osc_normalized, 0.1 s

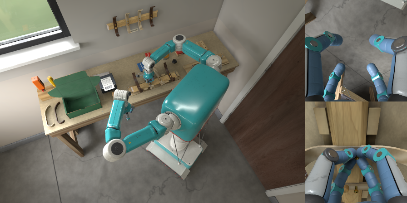R 412 -41 43, 0 1 -100, 29 -96 -1, 5, tips 0 -8 123, 10 0 123, 0 10 123, -9 0 123. L 295 330 205, 0 0 -100, -42 -91 0, 56, tips 0 34 123, 35 0 123, 0 -35 123, -34 0 123. Base. Camera -170 663 1363, 29 -38 -88, -78 -62 1

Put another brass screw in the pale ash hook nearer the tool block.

[0.000, 0.000, 0.000, 0.000, 0.000, 0.000, 0.83, 0.000, -0.013, 0.000, 0.013, 0.000, 0.000, 0.000, 0.013, 0.001, -0.013, 0.000, 0.001, 0.000, 0.000, 0.000, 0.000, 0.000, 0.000, 0.12, 0.000, 0.000, 0.000, 0.000, 0.000, 0.000, 0.000, 0.000, 0.000, 0.000, 0.000, 0.000, 0.000, 0.000, 0.000]
